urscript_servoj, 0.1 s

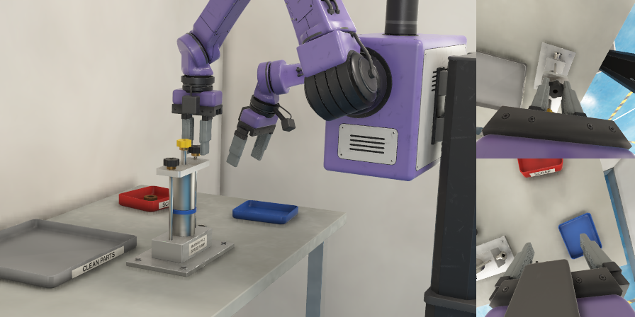R joints 88 56 85 126 -85 -97 108, 467 -174 983, 35 -3 -94, -10 -100 0, 94. L joints 156 -11 21 108 15 -53 137, 450 79 1044, 0 0 -100, -99 -17 0, 26. Torso joints 801. Base. Camera -411 1482 1348, 47 -86 -19, -88 -48 3
servoj([1.5402, 0.9823, 1.4805, 2.2065, -1.4900, -1.6893, 1.8812]) # right
rq_move(0) # right
servoj([2.7235, -0.1871, 0.3719, 1.8850, 0.2594, -0.9298, 2.3883]) # left
rq_move(183) # left
set_torso([0.801])
set_base([0.000, 0.000, 0.0000])

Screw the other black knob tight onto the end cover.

servoj([1.5406, 0.9820, 1.4804, 2.2072, -1.4899, -1.6900, 1.8823]) # right
servoj([2.7027, -0.1963, 0.3694, 1.8761, 0.2595, -0.9232, 2.3867]) # left
rq_move(255) # left
set_base([0.000, 0.000, -0.0003])
